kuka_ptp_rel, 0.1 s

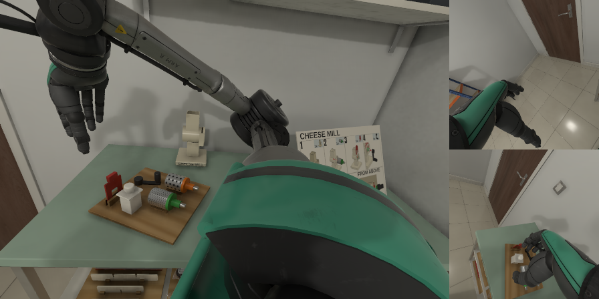R joints 109 79 -63 129 -102 110 -108, 391 -316 315, 1 0 -100, 86 -51 1, 58, tips 15 13 125, 21 85 126, 4 87 125, -12 88 122, -27 89 109. L joints 126 45 -59 92 86 -116 45, 434 206 494, 0 0 -100, -100 0 0, 96, tips 15 12 123, 21 -106 124, 4 -106 125, -13 -107 122, -28 -104 102. Torso joints 257. Base. Head -73 26. Camera 78 -88 479, 22 -86 -46, -95 -30 11

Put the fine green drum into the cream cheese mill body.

R: PTP_REL {A1 -2.19, A2 3.11, A3 -1.28, A4 1.72, A5 -2.47, A6 -1.44, A7 2.29}
R: GRIP(64.5)
